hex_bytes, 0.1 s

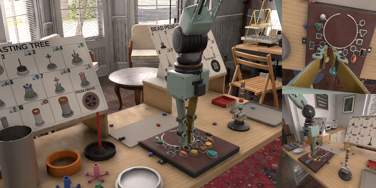R 146 495 917, 0 100 0, 77 0 64, 11. Base. Camera 559, -1 34 94, 100 2 0

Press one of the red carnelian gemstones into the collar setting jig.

7FB7FD826800800800F79800800800
